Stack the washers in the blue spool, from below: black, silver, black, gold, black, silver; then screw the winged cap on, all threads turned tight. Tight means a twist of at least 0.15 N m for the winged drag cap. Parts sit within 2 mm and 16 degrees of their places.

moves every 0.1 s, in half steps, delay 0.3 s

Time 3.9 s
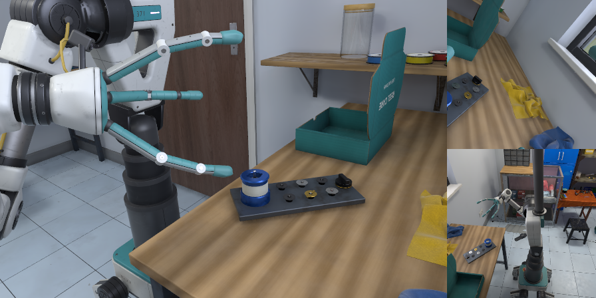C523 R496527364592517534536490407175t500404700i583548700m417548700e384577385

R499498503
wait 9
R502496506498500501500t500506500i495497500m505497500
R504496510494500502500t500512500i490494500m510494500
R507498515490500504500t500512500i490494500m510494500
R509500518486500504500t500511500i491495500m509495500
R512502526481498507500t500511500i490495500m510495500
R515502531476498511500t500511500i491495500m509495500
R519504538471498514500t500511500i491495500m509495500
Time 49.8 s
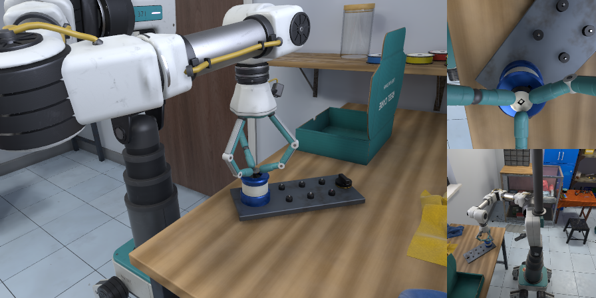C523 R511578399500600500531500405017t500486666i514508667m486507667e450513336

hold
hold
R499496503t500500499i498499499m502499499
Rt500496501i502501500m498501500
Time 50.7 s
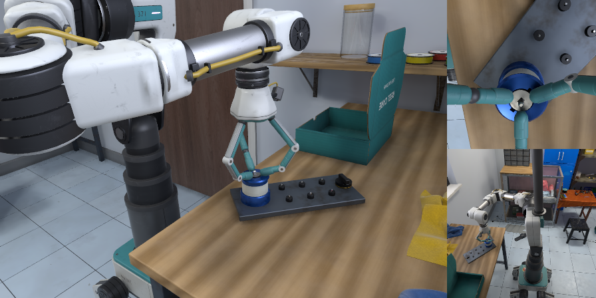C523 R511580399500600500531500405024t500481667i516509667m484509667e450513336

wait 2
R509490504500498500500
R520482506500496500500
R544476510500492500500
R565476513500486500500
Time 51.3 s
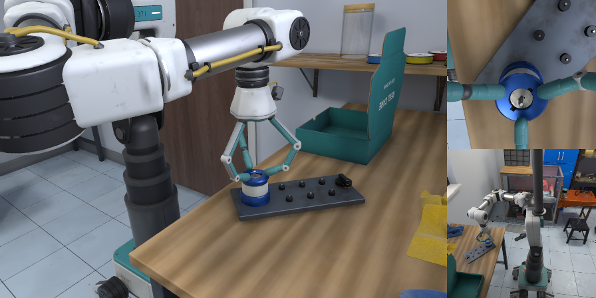C523 R511579399500600500531500405037t500475668i522512668m478512668e450513336

R589482517500482500500
R604490519500478500500
R614496522500476500500
R617500523499476498500
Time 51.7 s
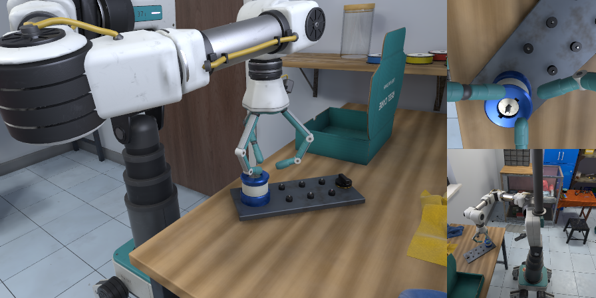C523 R519576400500600500536500407037t500475668i522512668m478512668e455512338

R617510523499476498500
R616524521499476498500
R604538519501478497500
R592548517501480497500
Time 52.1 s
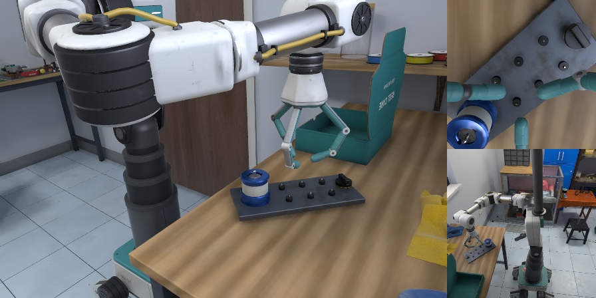C523 R538576403499600500548501412037t500475668i522512668m478512668e469511345

R568546514500486496500
R547536510498490497500
R525522505
hold
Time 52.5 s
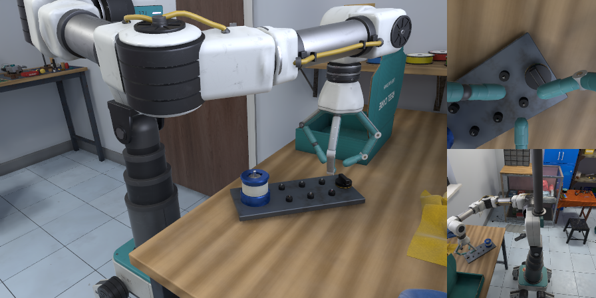C523 R555582406499600501559501419037t500475668i522512668m478512668e481512355

hold
hold
R499498503500500500500
hold
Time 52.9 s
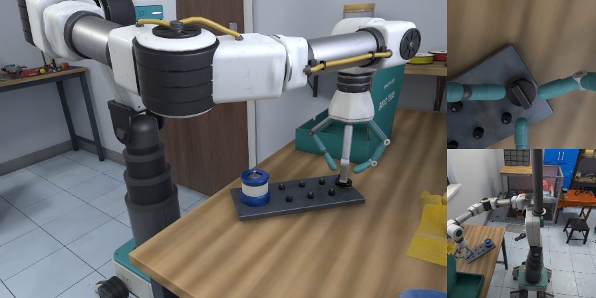C523 R560586406500600500561500421037t500475668i522512668m478512668e485514359

hold
R499508503
R499518503
R499526503500498500500
R499526503
R499522503
R499516503
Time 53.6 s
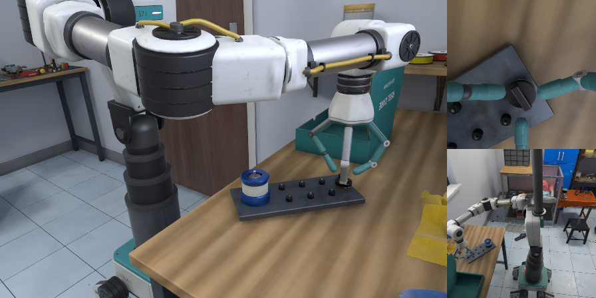C523 R560588406500600500561500421037t500475668i522512668m478512668e485514359

R499510503
hold
hold
hold
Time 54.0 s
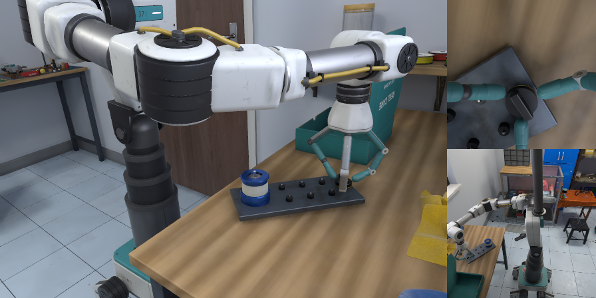C523 R560592407500600500562500422037t500475668i522512668m478512668e484516359

Rt500503500i497499500m503499500
Rt500505500i496498500m505498500
Rt500505500i496497500m504497500
Rt500502500i500499500m500499500
Rt500504497i495497497m505497497
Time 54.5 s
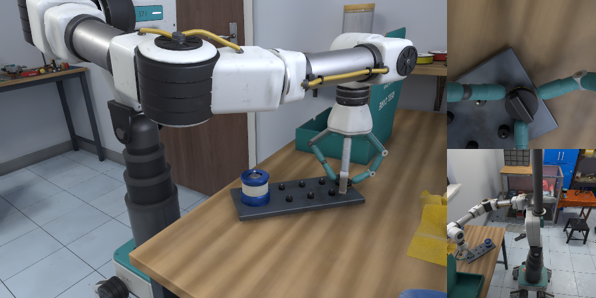C523 R560593407500600500562500422036t500475668i521512668m479512668e484517359

Rt500509494i489494493m511494493
R498496501t500512492i485492491m515491491
R497490502t500511494i486492493
R491482501500496500500m514492493
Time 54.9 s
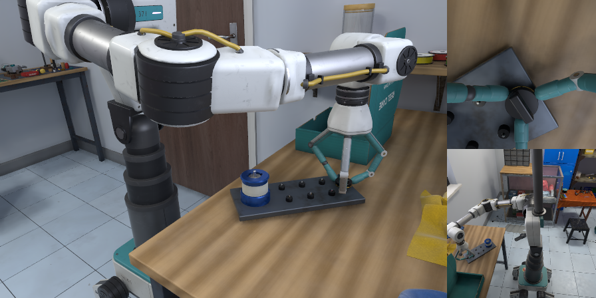C523 R560592407500600500562500422031t500479668i519511668m481511668e484517359

R475468497500484500500t500509496
R452454495500468500500
R423442490500450500500
R399438486500436500500
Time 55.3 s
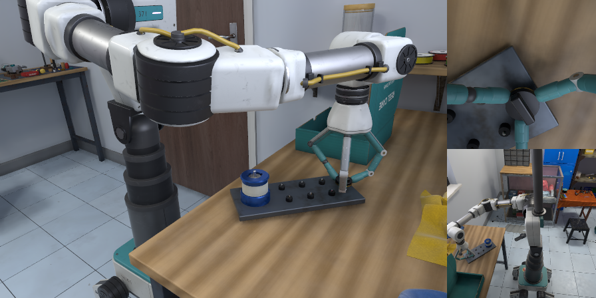C523 R559592407500600500562500422028t500481665i518511666m482511667e484516359

R382438483500426500500
R375440483501420502500
R372454482501418502500
R373468484501418502500
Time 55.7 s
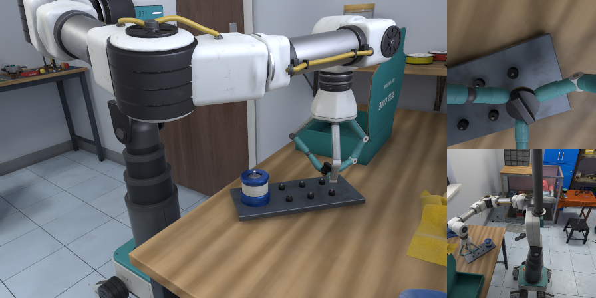C523 R549584405501600500579500439028t500481665i518511666m482511667e477512351

R380482484499424503500
R393490485499432503500
R420496490499448503500
R444498493499464503500
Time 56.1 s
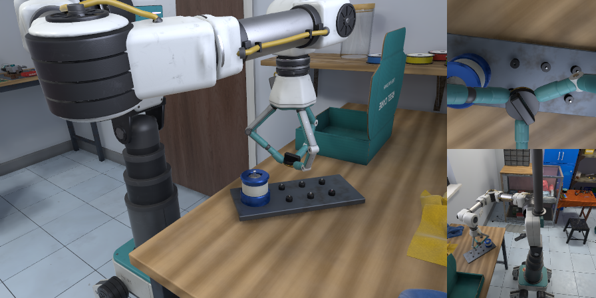C523 R528576402501600500598499481028t500481665i518511666m482511667e462508341

R470498498499480503500t500509496i485492492m515492492
R487498501
hold
hold
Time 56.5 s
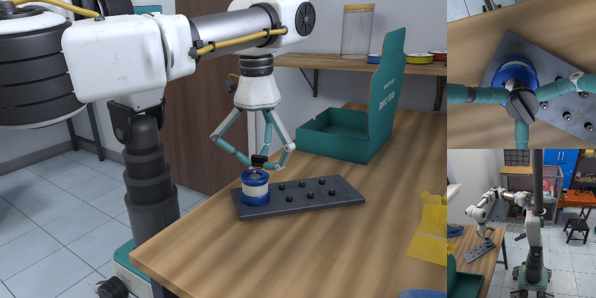C523 R513575399500600500599500514028t500481665i518511666m482511667e451507336

R499498503500500500500
hold
R501500502500492500500
R502504503499480498500
R502508503499468498500
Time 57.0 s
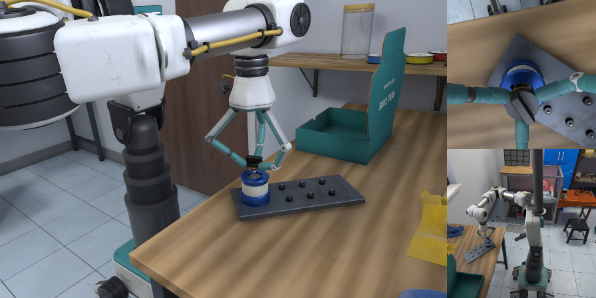C523 R511575399499600500598500518028t500481666i518511666m482511667e450507335

R502510503499460498500
R501510502499458498500
R501512502500458500500
R499508503500466500500
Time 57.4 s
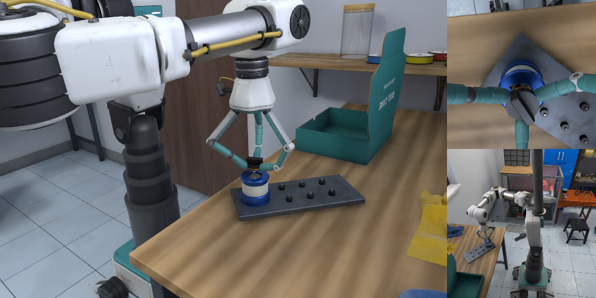C523 R511576399500600500595500530028t500481666i518511666m482511667e450507335

R499504503
R499500503500490500500
hold
hold
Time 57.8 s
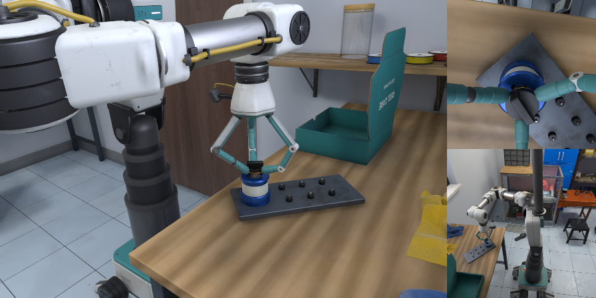C523 R511578399500600500587500550028t500481666i518511666m482511667e450508335

Rt500508497i484493492m516493492
hold
R499502503
R499504503
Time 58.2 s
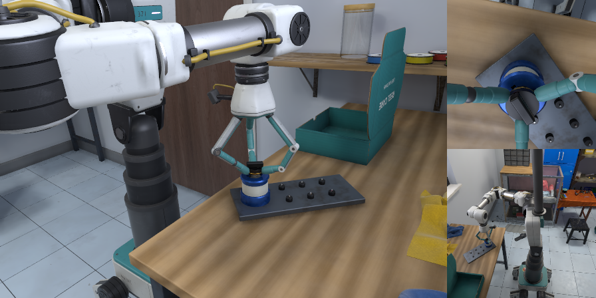C523 R511578399500600500585500552028t500481666i518511666m482511667e450508335

R499506503
R499504503500506500500
R499502503500532500500
R499500503500566500500
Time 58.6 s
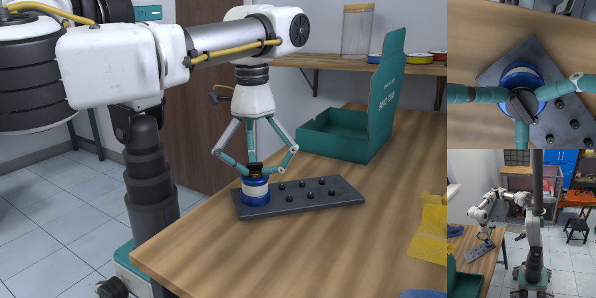C523 R511578399500600500585500552028t500480666i518511666m483511666e450508335

R499500503500600500500
R499500503500624500500
R499500503500636500500
R501500502498642501500
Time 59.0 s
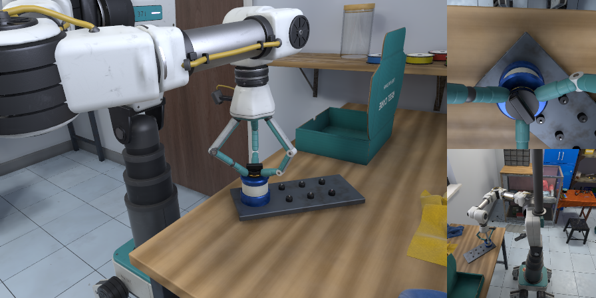C523 R511579399500600500595500533028t500480666i518511666m483511666e450509335

R501500502498644501500e498510501
R501500502498644501500
R501500502500644500500
R501500502500644500500
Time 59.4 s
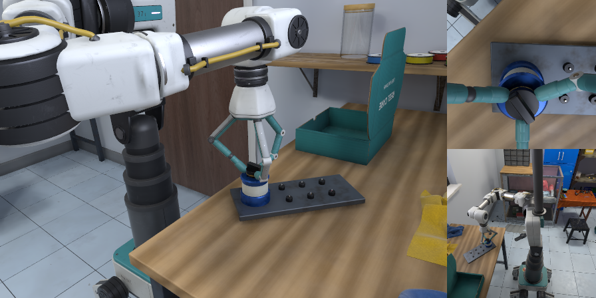C523 R511579399500600500591499458028t500480666i519511666m483511666e450511336

R501500502500644500500
R501500502500644500500
R501500502500644500500
R501500502500646500500
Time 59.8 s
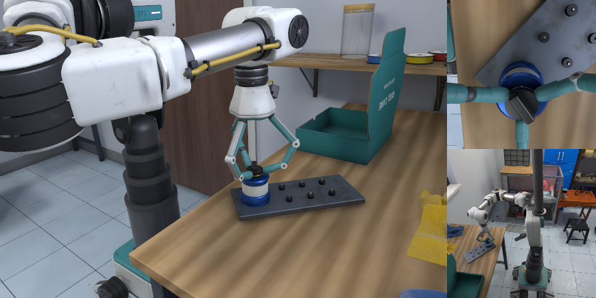C523 R511579399500600499531499405028t500480666i518511666m483511666e450513336

R501500502501646502500
R500500500501646502500e494514502
R500500500500644500500
R500500500500644500500
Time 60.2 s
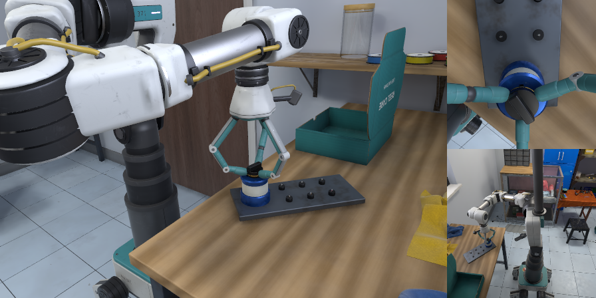C523 R511579399500600499451499413028t500480666i518511666m483511666e450516337

R500500500500644500500
R500500500500644500500
R500500500501644502500
R500500500501644502500e493506500
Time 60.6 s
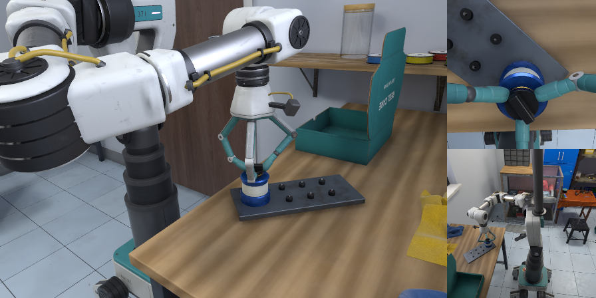C523 R511579399500600500403500477028t500480666i518511666m483511666e450519337

R500500500501644502500e495492496
R498500501498644501500
R498500501500644500500
R498500501500644500500
